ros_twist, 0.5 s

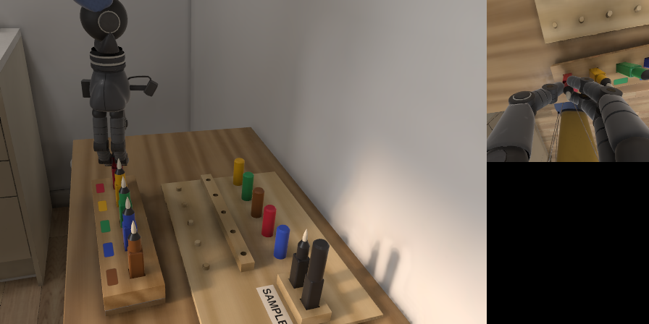R 560 112 114, 0 0 -100, -1 -100 0, 2, tips 0 -17 177, 15 7 176, -15 9 177. Camera 718 -651 517, 11 87 -47, 99 -9 6

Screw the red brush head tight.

twist: {linear: {x: 0.001, y: -0.002, z: -0.002}, angular: {x: 0.00, y: 0.00, z: -1.83}}
gripper: {position: 0.000}
thumb: {thumb_x: 0.000, thumb_y: 0.000, thumb_z: 0.000}
index: {index_x: 0.000, index_y: 0.000, index_z: 0.000}
middle: {middle_x: 0.000, middle_y: 0.000, middle_z: 0.000}
